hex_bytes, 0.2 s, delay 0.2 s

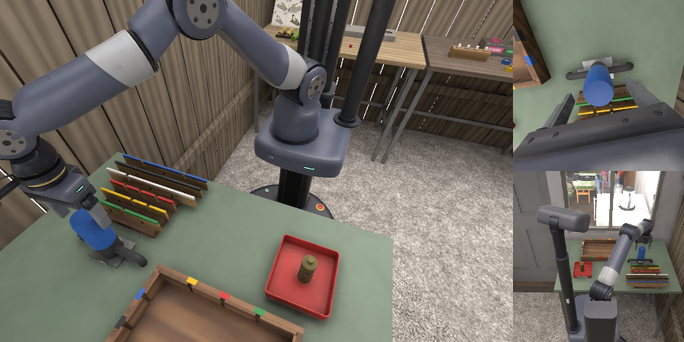R -363 439 287, 0 100 -1, -97 0 25, 94. Base. Camera 590, 0 72 69, 100 0 0

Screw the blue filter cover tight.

6F57306D9800800800000800800800
